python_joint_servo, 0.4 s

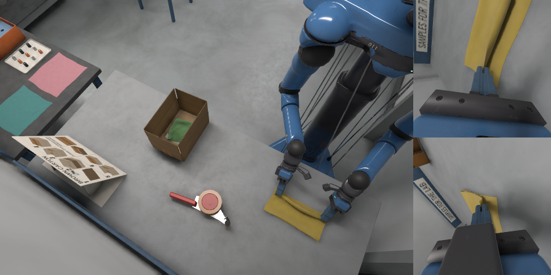R joints -29 -22 119 -16 -53 127, 429 -82 34, 70 13 -70, -71 12 -69, 3. L joints -16 -25 120 -6 -50 113, 434 134 34, 71 -12 -69, -70 -13 -70, 3. Torso joints 696. Base. Camera 820 -169 1239, -34 -26 -90, -52 85 -5
right.servo_j([-0.500, -0.383, 2.069, -0.283, -0.933, 2.215])
right.gripper.move(0.003)
left.servo_j([-0.277, -0.429, 2.097, -0.106, -0.869, 1.964])
left.gripper.move(0.003)
torso.move(0.696)
base.move(0.000, 0.000, 0.000)

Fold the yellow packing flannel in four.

right.servo_j([-0.502, -0.387, 2.070, -0.287, -0.932, 2.219])
right.gripper.move(0.016)
left.servo_j([-0.278, -0.429, 2.096, -0.108, -0.868, 1.965])
left.gripper.move(0.016)
